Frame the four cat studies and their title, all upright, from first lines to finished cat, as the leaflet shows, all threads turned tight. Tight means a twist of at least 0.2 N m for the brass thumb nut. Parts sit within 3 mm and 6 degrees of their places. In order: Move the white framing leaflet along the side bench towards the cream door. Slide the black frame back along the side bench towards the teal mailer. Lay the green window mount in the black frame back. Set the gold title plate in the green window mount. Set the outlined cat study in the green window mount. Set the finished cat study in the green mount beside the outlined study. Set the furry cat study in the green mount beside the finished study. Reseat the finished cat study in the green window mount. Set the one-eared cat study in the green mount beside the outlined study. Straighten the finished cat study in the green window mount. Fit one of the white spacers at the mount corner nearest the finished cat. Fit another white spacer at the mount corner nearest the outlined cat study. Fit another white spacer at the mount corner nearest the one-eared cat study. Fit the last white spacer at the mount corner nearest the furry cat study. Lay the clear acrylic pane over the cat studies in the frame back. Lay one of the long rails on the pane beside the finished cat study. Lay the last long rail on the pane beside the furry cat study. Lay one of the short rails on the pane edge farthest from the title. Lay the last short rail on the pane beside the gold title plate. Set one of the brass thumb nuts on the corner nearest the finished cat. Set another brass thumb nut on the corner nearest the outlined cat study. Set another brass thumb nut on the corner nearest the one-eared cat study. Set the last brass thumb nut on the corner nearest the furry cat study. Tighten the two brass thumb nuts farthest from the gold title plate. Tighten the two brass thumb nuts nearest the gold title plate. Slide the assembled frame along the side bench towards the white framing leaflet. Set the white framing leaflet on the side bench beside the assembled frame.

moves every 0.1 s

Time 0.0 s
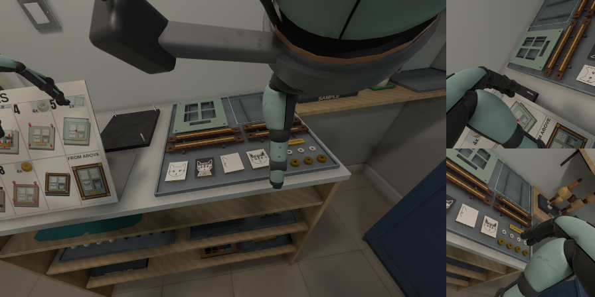C541 R513531290500600500528500596081t513490603i518589604m503590605e579490250 L420526314500600500472500404080t513510603i518411604m503410605e370532260 E516524

R501499499 L501498498
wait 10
R500499498
R499500497499500502500
R497502495497501506500e503504503
R494504493494502510500e506506504
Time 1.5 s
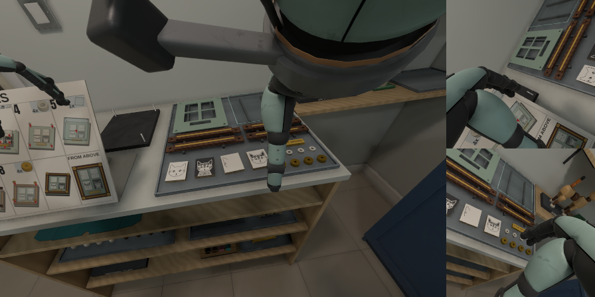C541 R512532289498600498528502596081t513490603i518589604m503590605e580490251 L420526314500600500472500404080t513510603i518411604m503410605e370532260 E516524

R491505490491503514500e507509505
R489506488488504517500e509511506
R486505485485505521500e512514507
R483502482482507525500e514516507
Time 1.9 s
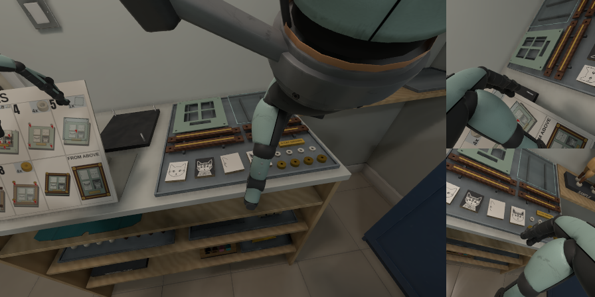C541 R505535284471594482530527591081t513490603i518589604m503590605e584495252 L420526314500600500472500404080t513510603i518411604m503410605e370532260 E516524

R481499479478510528500e515519508
R480492477473513531500e517521507
R480483476468515533500e519523506
R482474478463518534500e518525506
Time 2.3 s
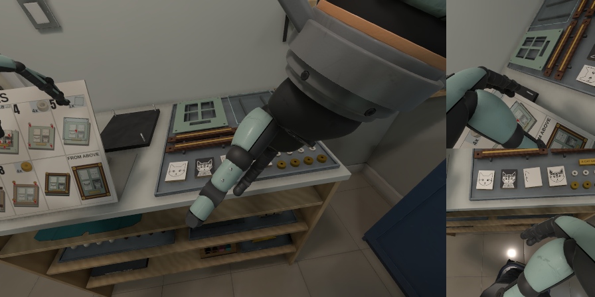C541 R496532275434566463525565572081t513490603i518589604m503590605e591503255 L420526314500600500472500404080t513510603i518411604m503410605e370532260 E516524

R485464482458521535500e521527504
R491456488452522535500e522529502
R500449497446522534500e522530500
R510444508439522533500e523534499
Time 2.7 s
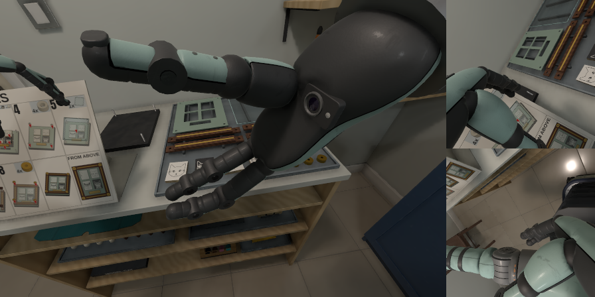C541 R489514270405497470494599510081t513490603i518589604m503590605e600514255 L420526314500600500472500404080t513510603i518411604m503410605e370533260 E516524

R520443519434521533500e523534496
R530448530430518532500
R541457539426515532500
R549469546423511532500
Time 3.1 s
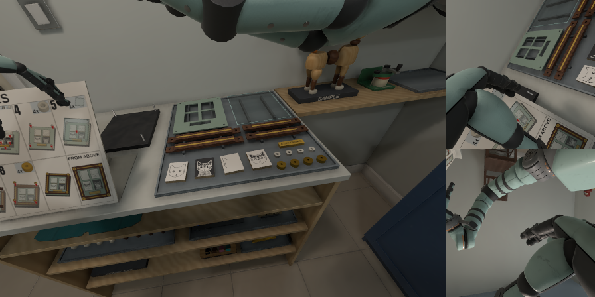C540 R502487285423451540439539430081t513490603i518589604m503590605e610527252 L420526314500600500472500404080t513510603i518411604m503410605e370533260 E516524

R554483550422507533500
R557498550423504534500
R560512547426503534500
R562524541429504535500
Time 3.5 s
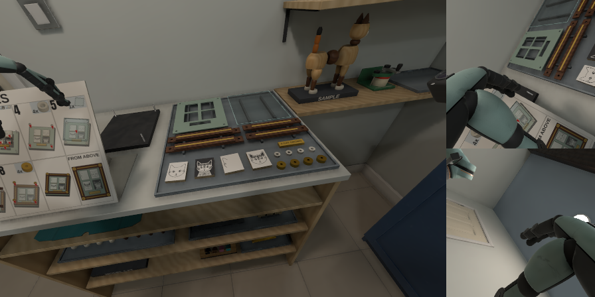C541 R527487308443495582444430457081t513490603i518589604m503590605e618538244 L420526314500600500472500404080t513510603i518411604m503410605e370533260 E516524

R560534533433506534500e515524477
R556542524437506532500e513520476
R549547512441506530500e512517475
R542549500444506526500e511513474
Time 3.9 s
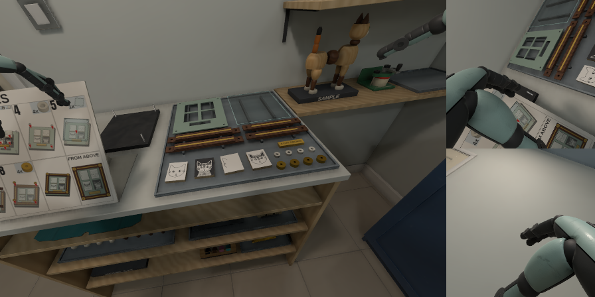C541 R551507318440542568488411544081t513490603i518589604m503590605e624546232 L420526314500600500472500404080t513510603i518411604m503410605e370533260 E516524

R538549491449508519500e510507473
R536547482455509511500e508502473
R532542474461508505500e507498472
R527536468465506502500e505495475
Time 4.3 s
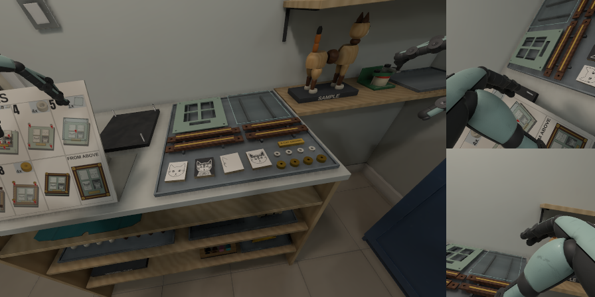C541 R567528310434565537512460591081t513490603i518589604m503590605e628548219 L420526314500600500472500404080t513510603i518411604m503410605e370533260 E516524

R521530466469504500500e504494477
R516525467473502499500e502492482
R512518468477501498500e501493486
R510514471481500498500e500494490
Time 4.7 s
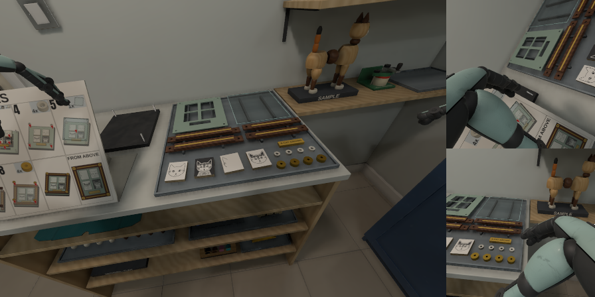C541 R573539297435574514516496599081t513490603i518589604m503590605e629545210 L420526314500600500472500404080t513510603i518411604m503410605e370532260 E516524

R507510475485499498500e500495492
R505507481488499498500e500495495
R503503487492499499500e500496497
R502501492496499499500e500499499
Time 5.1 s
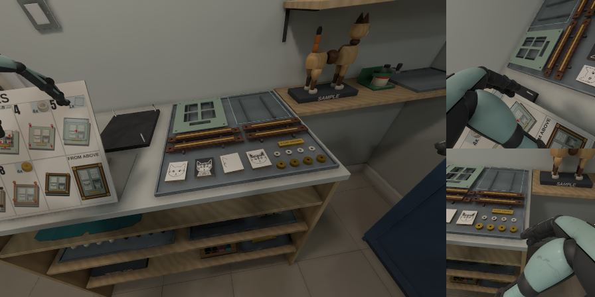C541 R576544287436577496515518597081t513490603i518589604m503590605e629542206 L420526314500600500472500404080t513510603i518411604m503410605e370532260 E516524

hold
hold
hold
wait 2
R500498498
